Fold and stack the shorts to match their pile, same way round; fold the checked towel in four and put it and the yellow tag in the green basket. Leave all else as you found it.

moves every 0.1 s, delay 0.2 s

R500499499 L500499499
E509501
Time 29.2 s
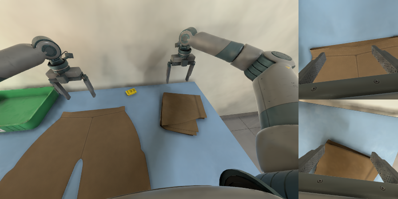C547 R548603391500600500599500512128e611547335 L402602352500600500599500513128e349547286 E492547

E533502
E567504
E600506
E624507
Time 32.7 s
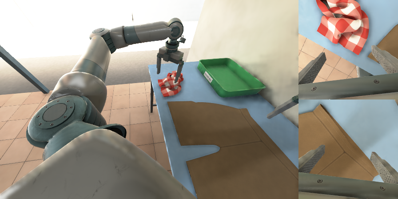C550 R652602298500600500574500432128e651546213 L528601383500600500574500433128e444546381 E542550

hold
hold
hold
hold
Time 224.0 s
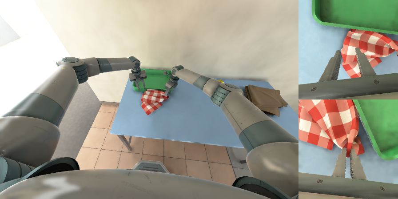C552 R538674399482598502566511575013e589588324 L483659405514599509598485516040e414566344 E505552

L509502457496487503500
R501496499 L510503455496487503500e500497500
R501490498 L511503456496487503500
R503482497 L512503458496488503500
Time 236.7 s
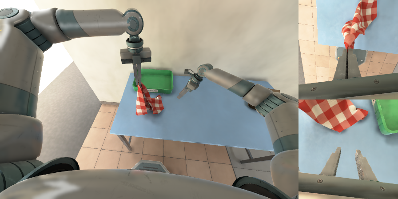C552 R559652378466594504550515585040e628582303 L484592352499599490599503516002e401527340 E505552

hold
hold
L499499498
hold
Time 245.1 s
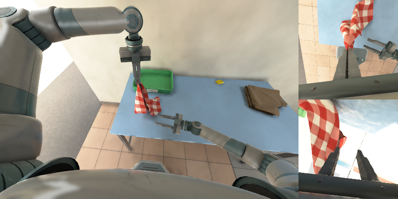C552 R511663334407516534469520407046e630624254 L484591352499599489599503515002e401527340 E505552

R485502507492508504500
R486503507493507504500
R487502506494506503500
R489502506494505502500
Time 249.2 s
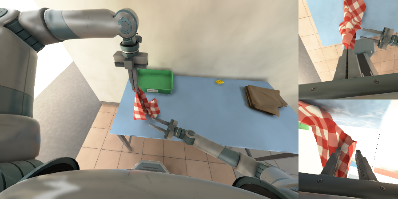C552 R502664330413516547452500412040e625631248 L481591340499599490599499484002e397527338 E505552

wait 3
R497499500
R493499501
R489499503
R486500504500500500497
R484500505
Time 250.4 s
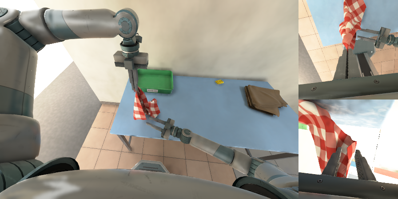C552 R496664332413515548452500412037e622632253 L481591340499599490599499484002e397527338 E505552

R484500505
R487499504
R489499503
hold
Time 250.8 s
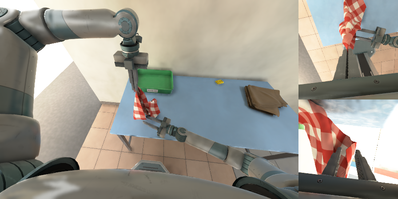C552 R490665335413516547452500412037e618634258 L481591340499599490599499484002e397527338 E505552

hold
hold
R500499499500500500490
hold
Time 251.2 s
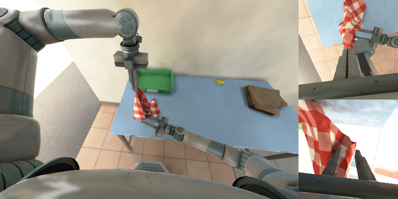C552 R487665336413516548452500412037e616634260 L481591339499599490599499484002e397527338 E505552

hold
hold
R499499500500500500491
hold
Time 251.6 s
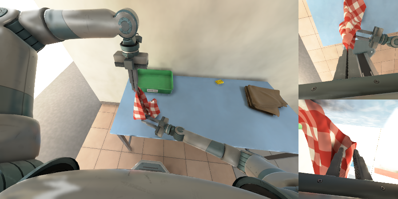C552 R487665336413516548452500412027e616634260 L481591340499599490599499484002e397527338 E505552

R499499500500500500491
hold
hold
hold
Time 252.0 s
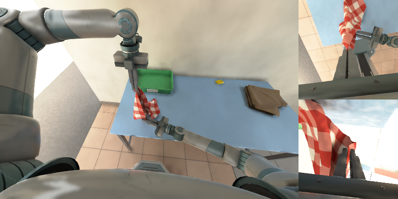C552 R487665336413516548452500412009e616634261 L481591340499599490599499484002e397527338 E505552

R500500499500500500495
hold
R499500499
R499499499
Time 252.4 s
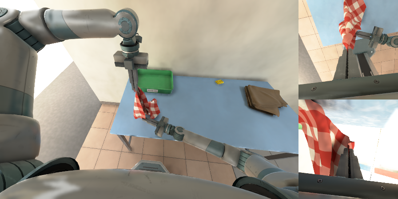C552 R487665336413516547452500412002e616634261 L481591340499599490599499484002e397527338 E505552

hold
hold
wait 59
R497494498500499500500e486517476 L500498498
R502493499500498498500e475528453 L500497497
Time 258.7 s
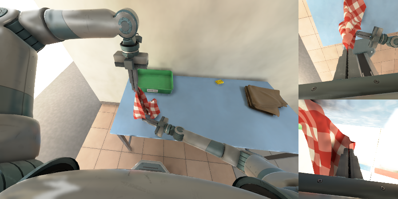C552 R487665336413516548452500412002e616634261 L481591340499599490599499484002e397527338 E505552

R508494499499498496500e476528450 L500496497500499500500
R516500501498499492500 L499495496
R525506505497500488500 L499495496500498500500
R528504507497501487500 L499495496
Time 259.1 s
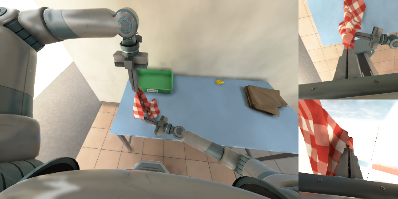C552 R485660335411512544455500411002e613637256 L481590339499599489599499484002e397527338 E505552

R526497507498500489500 L500494496500498500500
R521490504499498491500 L500494496500498500500
R520488504499497491500 L500493496500498500500
R521486502499496491500 L499493496500498500500
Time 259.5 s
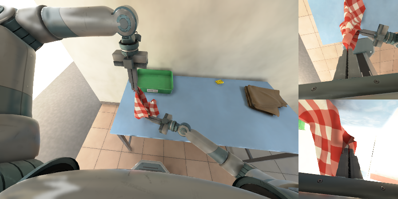C552 R493661337413524544456503410002e612640248 L481589338499599489599499486002e397526338 E505552

R522484503499496491500 L499493495500497500500
R523482502499495490500 L499493494499497500500
R524481503499495489500 L499492494499497500500
R525479503499495489500 L499492494499497500500
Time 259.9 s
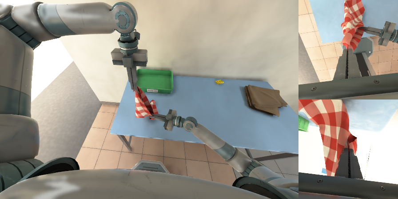C552 R502656338415535539460506408002e618636250 L480587337499599489599499489002e397524337 E505552

R525478503498495489500 L499491494500497500500
R525476503498495488500 L499491494500497500500
R525475503498494488500 L499491494500496500500
R525473503499494487500 L499491494500496500500
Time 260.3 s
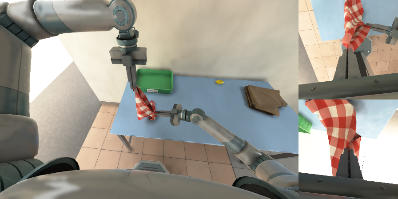C552 R510649339418546534467509406002e625628256 L480584335500599488600499493002e396523337 E505552

R525472503498494487500 L499491494500496500500
R525470503499494487500 L499490493500497500500
R524469503498494487500 L498490493499497500500
R524468502498494487500 L498490493499496500500
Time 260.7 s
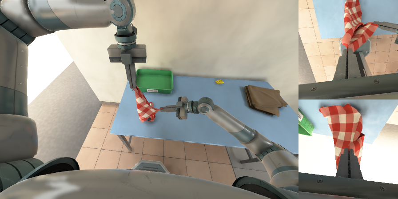C552 R519640341424559527475512404002e631619265 L480581334500599488600499498002e395521336 E505552

R523467503498494486500 L498490493499496500500
R523466502499494486500 L499490493500496500500
R522464502499494486500 L499490493500496500500
R521464501498494486500e503463533 L499490493500496500500
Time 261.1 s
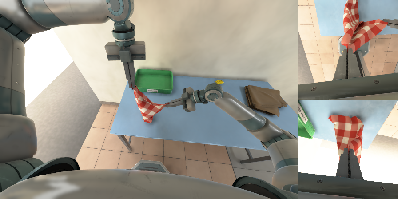C552 R526631342431569522482513402002e635608275 L480578332501599488600499501002e395519335 E505552

R520463502498494486500 L498490493500496500500
R519463502498494486500 L498490494500496500500
R517461501498494487500 L498490494499496500500
R516461501498494487500e495459530 L499491493499496500500
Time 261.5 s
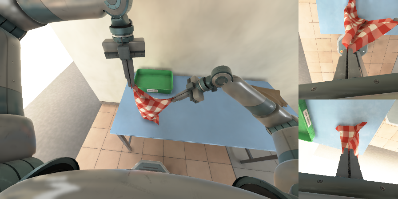C552 R535617343444582515492513401002e637595286 L479575330501599488600500507002e394516334 E505552

R515461501498494487500e495457529 L499491493
R515462501498495487500 L499491493500497500500
R513462499499495487500 L499491493500497500500
R512462499499495487500 L498491494500496500500
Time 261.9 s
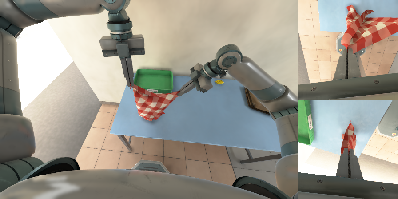C552 R541604343457589510501512401002e636582296 L479572328502599487599500511002e394514333 E505552

R510462499499494488500e489455523 L498491494500496500500
R509463500498495488500e494447518 L499491494500496500500
R508464500498495489500e495442514 L499491494
R508465499499496489500e493445512 L499492494499497500500
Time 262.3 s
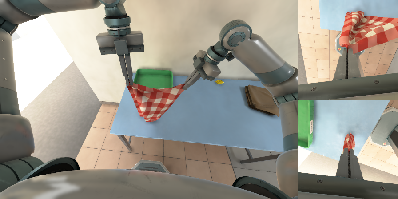C552 R545592344470595506509509401002e633568304 L479569326502599487599500515002e393512332 E505552

R507467498499496490500e492450509 L499493494
R505468498499496490500e490451508 L499493495500497500500
R504469498499496491500e490455506 L499493495500497500500
R503471498499496491500e488456505 L499494495
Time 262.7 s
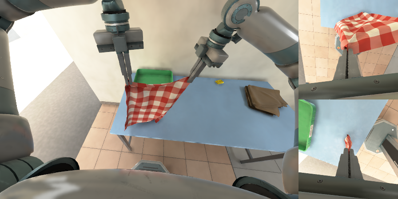C552 R547581344481598504514506401002e631549308 L479567325502599486598500518002e393511331 E505552

R503473498499497492500e490459502 L499494495500498499500
R502476499499497493500e490460500 L499494496500498500500
R501478498499497494500e491465499 L499495496500498500500
R501481498499497495500e490471500 L500496497500498500500
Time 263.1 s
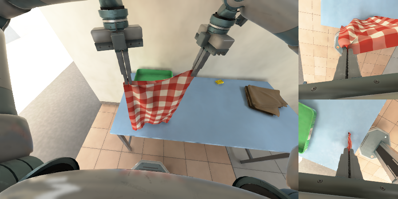C552 R549571343492600501519503402002e628533310 L479565323503599487598500521002e393509330 E505552

R501483498500498495500e491477500 L500496497
R501486498e492481500
R500491498500499498500e495488500 L499498498500499500500
L499498498
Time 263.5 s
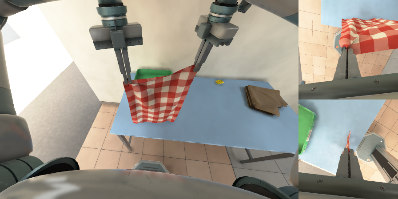C552 R549564343498600500523500403002e625522309 L479563323504599487597500523002e392508329 E505552

L500499498
R500499499
hold
hold
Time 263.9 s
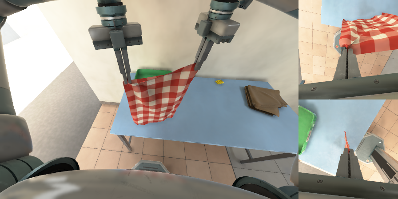C552 R549563343499600500523500403002e624519309 L478563323504599486597500523002e392508329 E505552

hold
hold
L499499498
hold
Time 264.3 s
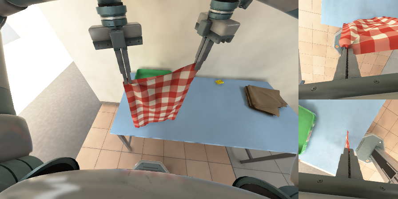C552 R549563343499600500523500403002e624519309 L479563323504599486597500523002e392508329 E505552

L500499498
hold
hold
hold
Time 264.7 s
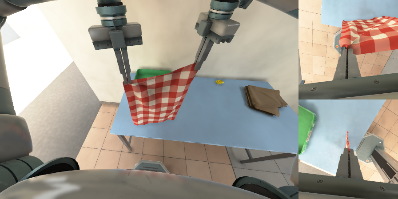C552 R549563343499600500523500403002e624519309 L478563323504599486597500523002e392508329 E505552

hold
hold
hold
hold
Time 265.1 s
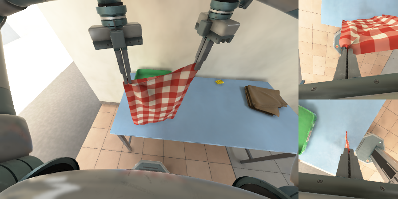C552 R549563343499600500523500403002e624519309 L479563322504599486597500523002e392508329 E505552

hold
hold
hold
hold
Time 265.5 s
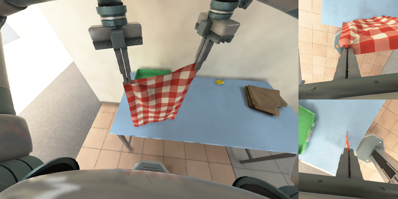C552 R549563343499600500523500403002e624519309 L479563322504599486597500523002e392508329 E505552

hold
hold
hold
hold
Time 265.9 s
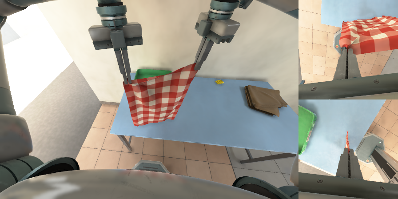C552 R549563343499600500523500403002e624519309 L479563322504599486597500523002e392508329 E505552

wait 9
R500503499 L499503499
R500506499e500498499 L499506499
R500510499e500496498 L499510499
R499511500e501495497 L500511500
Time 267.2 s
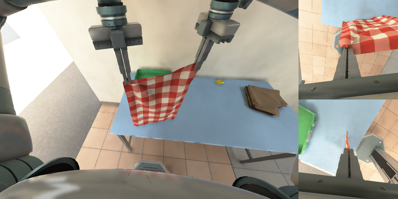C552 R549563343499600500523500403002e624519309 L479563323504599486597500523002e392508329 E505552

R499512500 L500513501
R499513501 L499513501
R499514502 L499514502
R498514504 L498514503
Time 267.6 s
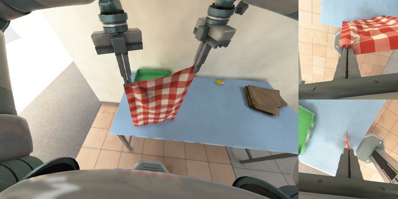C552 R549567344499600500523500403002e625517308 L478567323503599486597500523002e392510330 E505552

R498513506 L498514505
R497513508 L497513508
R496512512 L496512512e498509502
R495512516 L496511516e497509502
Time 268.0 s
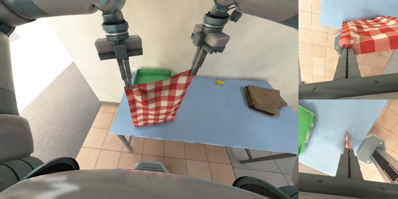C552 R549572345499600500523500403002e625520309 L478572324504599486597500523002e391513331 E505552

R494511521 L495511521e497510502
R494511524 L494511525
R493512526 L492512526
R493512527 L492512527
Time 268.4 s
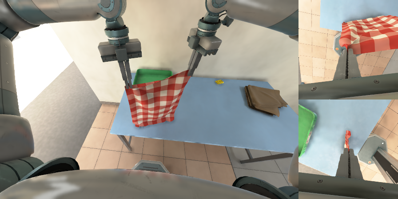C552 R548577351499600500523500403002e622523312 L477577330504599486597500523002e390516332 E505552

R493513525 L493514525
R494515524 L494515524
R494517522 L494518522
R495518522 L494518522
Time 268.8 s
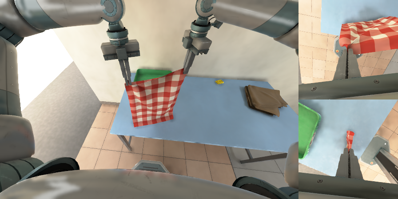C552 R546580359499600499523499403002e618525316 L475580338504599486597500523002e389521332 E505552

R495520521 L494520521
R494521521 L495521521
R494522520 L495522520
R495523520 L495523520
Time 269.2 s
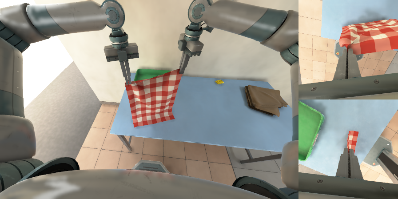C552 R544587367499600499523499403002e613529320 L473587346504599486597500523002e388526333 E505552

R495523520e485511510 L495523520
R495523520 L495523521
R495523521 L495523520
R495523520 L495524520e504512504
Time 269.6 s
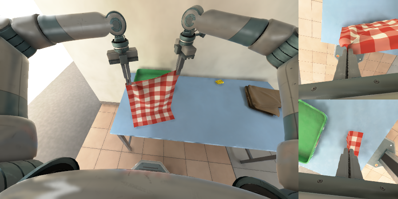C552 R542596375499600499523499403002e609534323 L471596355504599486597500523002e388531334 E505552

R495523520 L495523520
R495523520e481522511 L495523521
R495522520 L494522521
R494522520 L495521520
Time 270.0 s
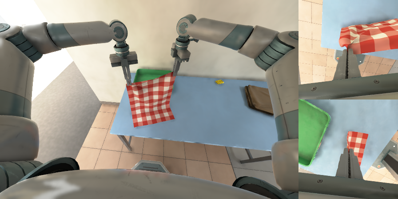C552 R540604383499600499523499403002e604538326 L469604362504599486597500523002e389535335 E505552

R495521520 L495521520
R495520520 L495520519
R495519519 L495519519
R495519519 L495519519
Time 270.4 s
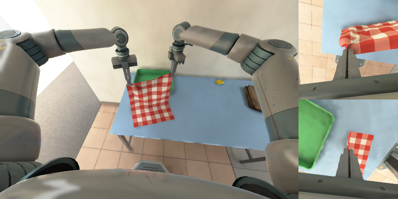C552 R538611389499600499523499403002e598545329 L467611369504599486597500523002e391540337 E505552

R496518518 L496518519
R496518518 L496518518
R496517517 L496517517
R496516516 L496516517
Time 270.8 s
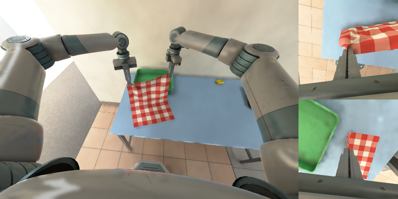C552 R536619397499600499523499403002e591549332 L466619377504599486597500523002e393544338 E505552

R496515515 L496516516
R496515514 L496515515
R497514514 L497514514
R497513514 L497513513
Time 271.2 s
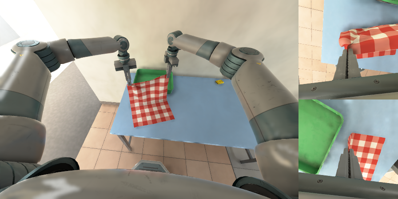C552 R535625404499600499523499403002e584553333 L464625383504599486597500523002e395548339 E505552

R497512513 L497512512
R497512511 L497511511
R498510509 L498510510
R499509508 L498509509
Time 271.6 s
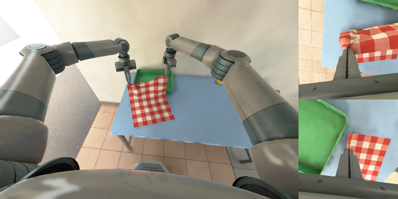C552 R534630409499600499523500403002e577556335 L463630388504599486597500523002e398551340 E505552

R499507507 L499508508
R499506506 L499506506
L500503504
R500501500 L500501501e507499503
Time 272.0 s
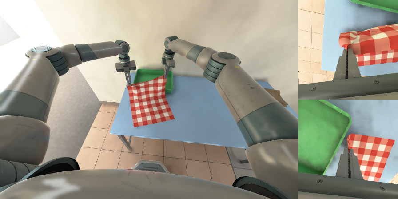C552 R533634413499600499523500403002e570558336 L462634392504599486597500523002e400553341 E505552

hold
hold
hold
hold
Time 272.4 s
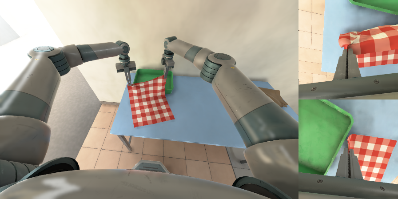C552 R533635414499600500523500403002e568559336 L462636393504599486597500523002e401553341 E505552

hold
R501499497 L501498499
hold
hold
hold
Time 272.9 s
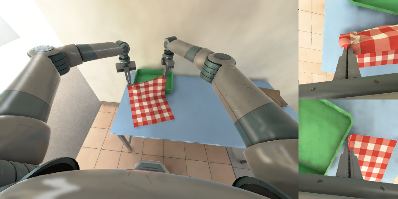C552 R532635414499600500523500403002e568559336 L462635393504599486597500523002e401553341 E505552

hold
R504499495501500500500 L503499498
R506499493502501500500 L506500497
R509500492503501500500 L508500496500501500500
R510501491504501501500e524499497 L509501494
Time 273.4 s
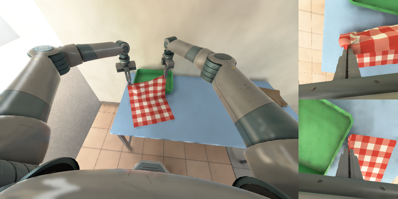C552 R533635414499600500523500403002e569559336 L462635393504599486597500523002e401553341 E505552

R511502490504501501500 L509501493
R510503488505501502500 L509503492500501500500
R508504486505501502500 L508504491501501500500
R507506485506501502500 L507506489
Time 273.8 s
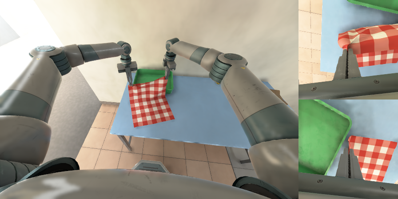C552 R536636411499600504522504403002e578558334 L464636392504599486597500523002e402553342 E505552

R506508484506501502500 L506508487502500501500
R505510482506500502500 L505510484502500501500
R505513481507500502500 L504513482503500501500
R504515480507500502500 L504514481503500500500
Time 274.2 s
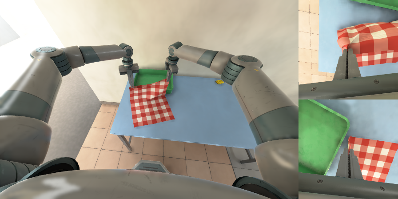C552 R538638408498599510521511403002e590559331 L467638389503599487598499522002e402554341 E505552

R504515480508500502500 L504516480503500500500
R504516480507500502500 L504516480503500500500
R505517479507500502500 L504517480504500501500
R505518479507500502500e521510488 L505517480504500501500
